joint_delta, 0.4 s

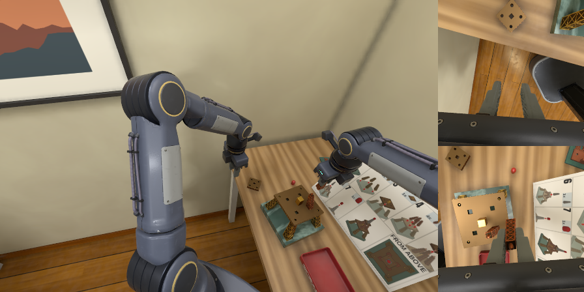R joints -11 45 23 81 -43 61 -5, 552 -18 255, 21 5 -98, 79 -60 13, 14. L joints 8 30 2 100 -27 51 -22, 467 278 181, 0 0 -100, -54 -84 0, 30. Torso joints 584. Base. Camera 40 48 800, 58 41 -71, 58 -82 0

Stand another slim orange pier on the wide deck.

R470563497517454442543486
